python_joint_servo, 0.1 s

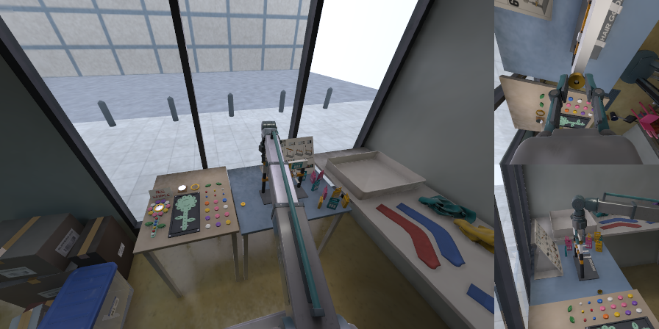R joints 10 101 166 166 0 -101 61, 815 -138 233, 0 0 -100, -95 -32 0, 29. Torso joints 619. Base. Camera 40 151 823, 78 -18 -60, -22 -98 0
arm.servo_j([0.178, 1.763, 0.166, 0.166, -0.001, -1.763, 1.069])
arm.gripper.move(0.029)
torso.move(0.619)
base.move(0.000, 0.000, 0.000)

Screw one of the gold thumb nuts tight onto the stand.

arm.servo_j([0.179, 1.761, 0.166, 0.166, -0.001, -1.762, 1.757])
arm.gripper.move(0.000)
